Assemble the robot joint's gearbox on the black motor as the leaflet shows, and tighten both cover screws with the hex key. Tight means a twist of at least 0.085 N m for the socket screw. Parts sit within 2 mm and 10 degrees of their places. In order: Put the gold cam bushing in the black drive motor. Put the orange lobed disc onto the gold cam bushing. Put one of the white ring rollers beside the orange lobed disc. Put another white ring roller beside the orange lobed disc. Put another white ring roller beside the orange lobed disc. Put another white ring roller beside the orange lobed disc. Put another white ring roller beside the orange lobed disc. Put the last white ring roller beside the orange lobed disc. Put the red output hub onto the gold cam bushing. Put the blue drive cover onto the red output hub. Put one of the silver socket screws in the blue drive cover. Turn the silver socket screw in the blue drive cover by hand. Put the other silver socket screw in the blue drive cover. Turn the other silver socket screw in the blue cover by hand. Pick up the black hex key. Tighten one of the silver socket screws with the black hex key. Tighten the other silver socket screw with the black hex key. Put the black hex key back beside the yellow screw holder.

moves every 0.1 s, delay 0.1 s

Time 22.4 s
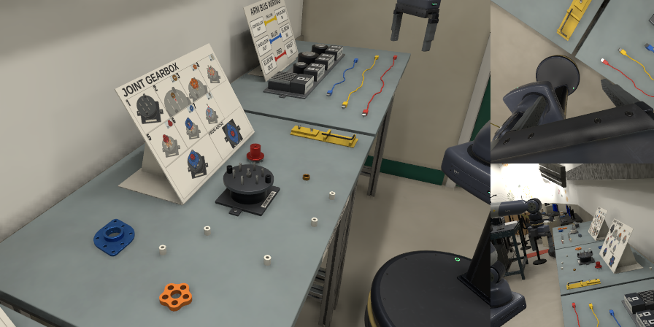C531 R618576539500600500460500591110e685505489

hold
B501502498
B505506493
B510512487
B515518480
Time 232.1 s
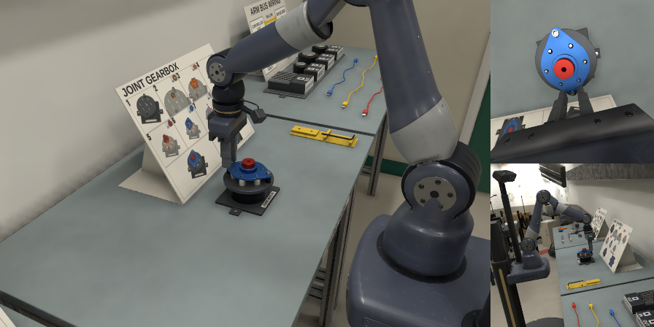C531 R493625462500600501462501408022e550516425

R508484509500500502500
R515487518501500505500
R524492529503500508500
R531496537504501510500
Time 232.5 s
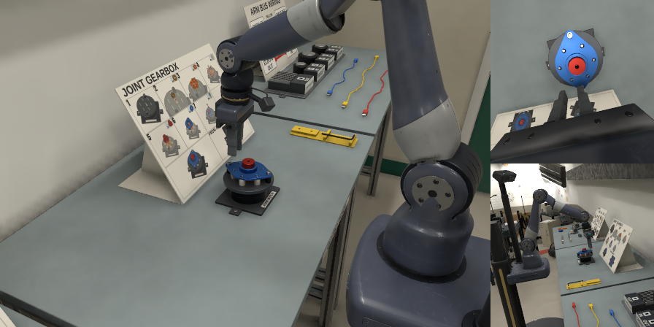C531 R498619468495600502462500408022e556514424

R535499541505501511500
R537502540506501513500
R537503538506501514500
R538504538507501515500
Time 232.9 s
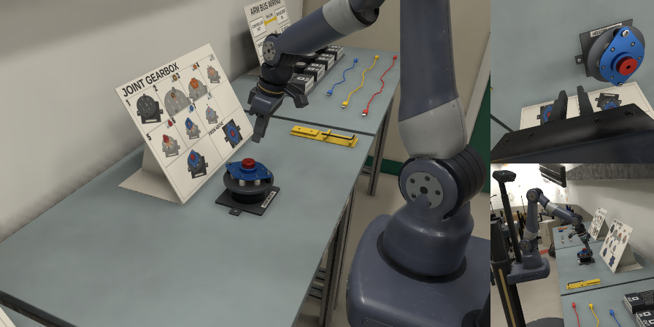C531 R513619484477597510460500408022e566511426

R539506537507501516500
R539506534507501516500
R540507533508501516500
R542507533508501517500
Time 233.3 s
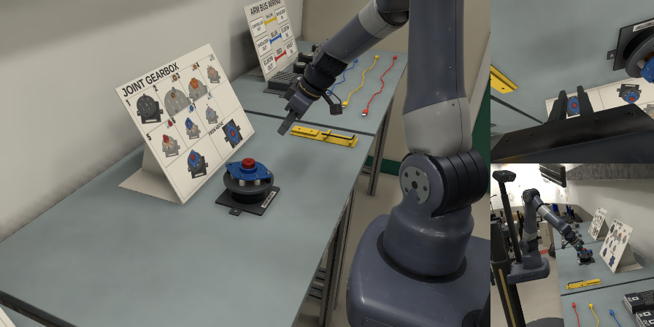C531 R530622500455587520458499409022e575511431

R542507531508501516500
R543508529508501515500
R544509527508501515500
R545509526507501514500
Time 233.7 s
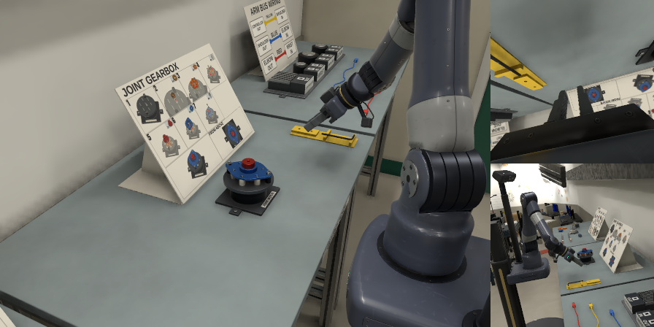C531 R552626515434568532456499410022e589517447

R545510523507501512500
R542512520506501511500
R537512517504501509500
R529512512503500506500
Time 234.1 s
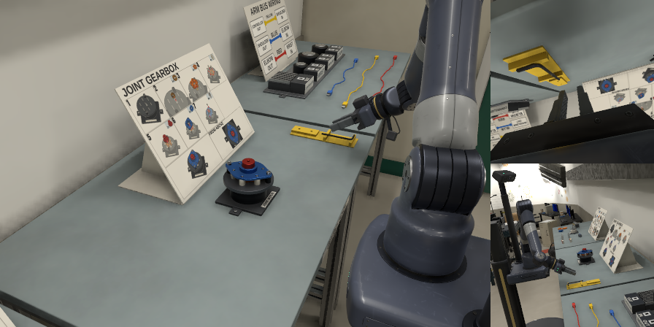C531 R571631524424553538455500411022e603527459

R518510507502500503500
R509508504
R503503501
hold
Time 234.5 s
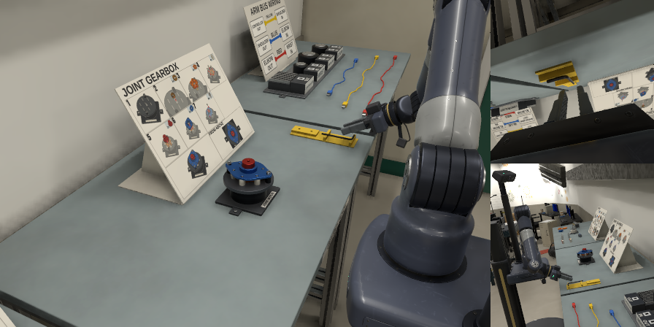C531 R576634526423550539455500411022e608531462

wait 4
R499500499
hold
R499500499
hold
hold
R498503500501500501500
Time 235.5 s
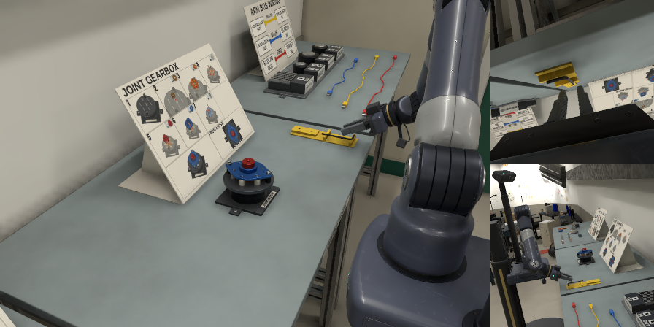C531 R576634525423551539455500411022e608531462

R496508500
R497511500
R499511500500501500500
R500510500
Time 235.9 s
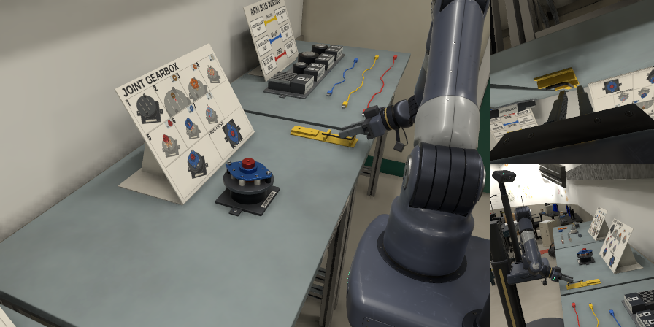C531 R575637526423550539455500411022e608534464

R500508499
hold
R500501499
hold
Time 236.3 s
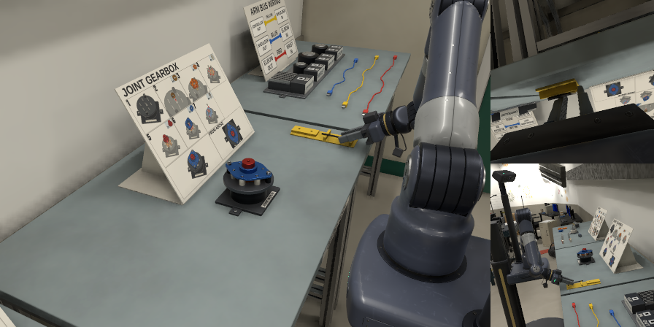C531 R575641526423550540454500411022e609536466

hold
R499500500500500500478
hold
hold
R500499499
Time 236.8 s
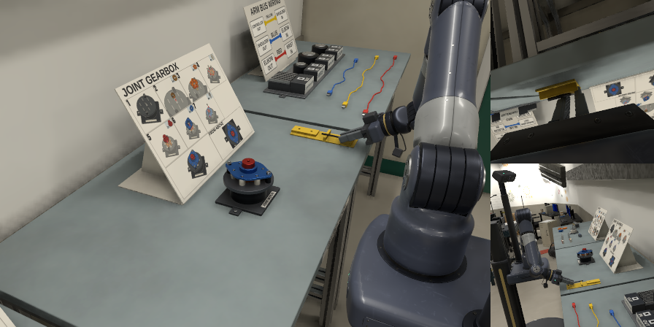C531 R575641526423550540454500411007e609536467

hold
hold
R500496500
R500489499500499500500
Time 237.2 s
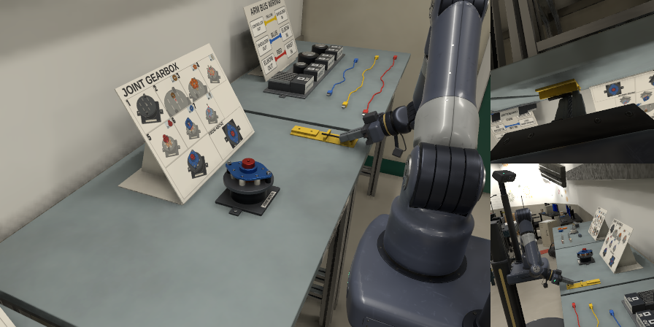C531 R575641526423550540454500411005e609536466

R496483494499495498500
R490479486498490494500
R483477475497482490500
R477478465496474486500
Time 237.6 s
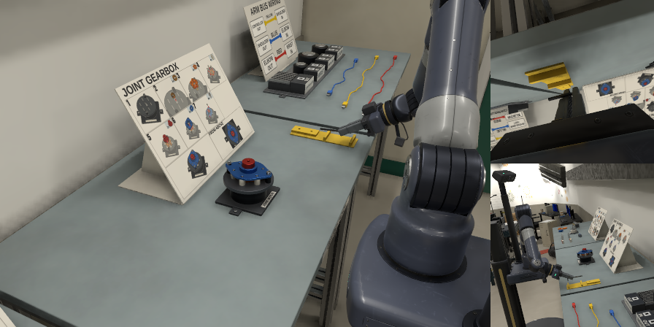C531 R572633522422555530464501407005e606531462

R474479458497467481500
R474480456499463478500
R475482455503459476500
R476484457506457476500
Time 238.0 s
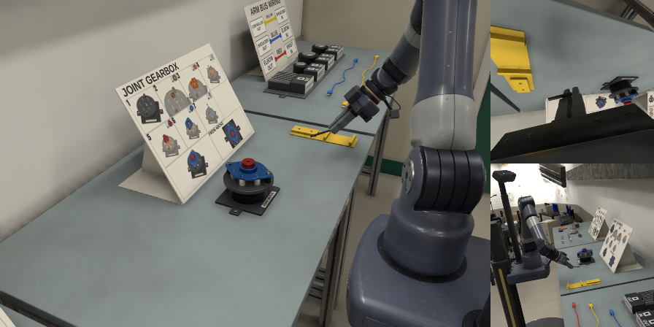C531 R561625504436577492514501401005e594520451

R477484460510456476500
R479485464514456478500
R478485465518456481500
R478486468520457486500
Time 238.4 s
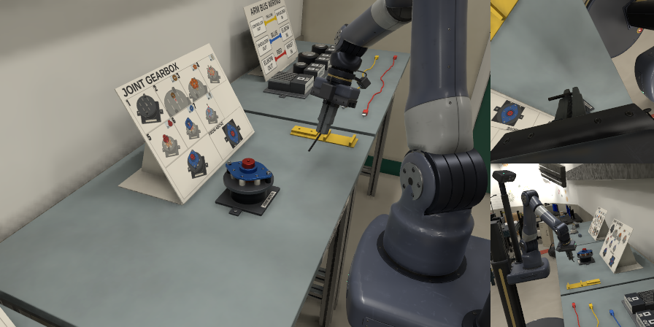C531 R551618488479595479573501431005e580512437

R476485469522457489500
R473485469524457492500
R470485469524458497500
R467484467524458501500
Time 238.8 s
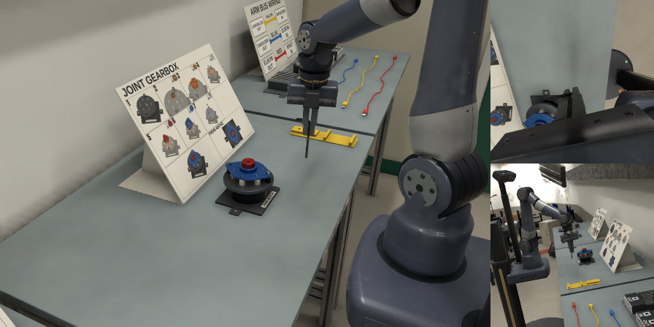C531 R539612474500600507600500490005e578506415

R466485466522460504500
R464486464519464506500
R467489467515470507500
R472493471511477507500
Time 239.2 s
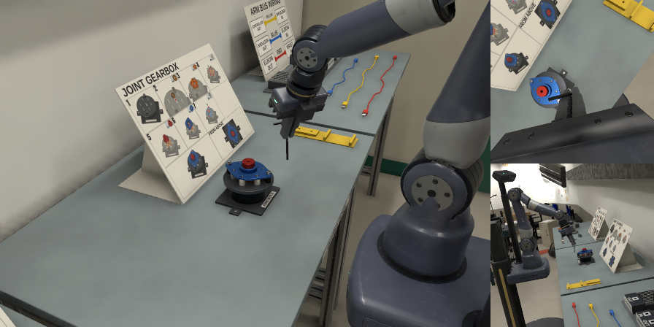C531 R523605458480591536586499551005e593505397

R479498478506485506500
R486502485503491504500
R492503493501495502500
R497502498
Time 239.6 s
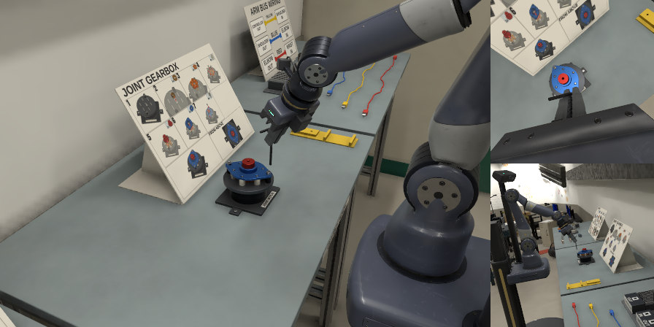C531 R516605451468587538576500564005e596505397

hold
hold
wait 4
R501500501
R501500502
